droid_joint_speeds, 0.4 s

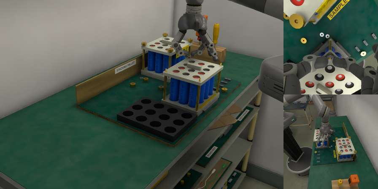R joints -54 72 -78 103 49 89 41, 605 39 161, 0 0 -100, -37 -93 0, 8, tips 0 -18 158, 30 100 173, 0 14 160, -30 100 174. Torso joints 838. Base. Camera -393 843 623, 77 -45 -45, -50 -87 2

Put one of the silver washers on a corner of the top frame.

[0.00, 0.02, 0.02, 0.00, 0.04, -0.02, 0.00, 0.96, 0.000, -0.006, 0.005, 0.000, 0.000, 0.000, 0.000, 0.012, 0.005, 0.000, 0.000, 0.000, 0.000, 0.000, 0.000, 0.000]
